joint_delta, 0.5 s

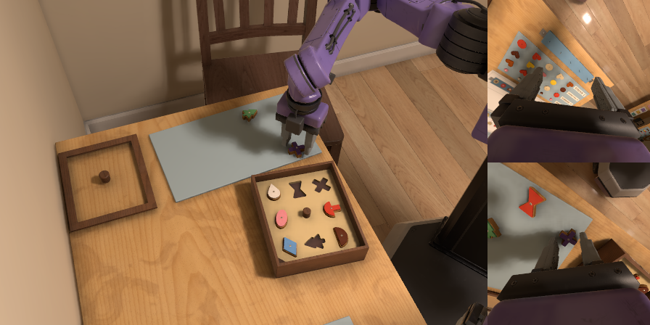R joints 108 122 70 133 -63 -114 41, 281 -465 837, 0 0 -100, -15 99 0, 42. L joints 132 -9 36 53 9 -99 64, 581 5 1028, 0 0 -100, 0 100 0, 94. Torso joints 668. Base. Camera 921 -141 1694, -49 -36 -80, -59 80 0

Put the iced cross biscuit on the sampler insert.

R502501476496472523487500 B500500500
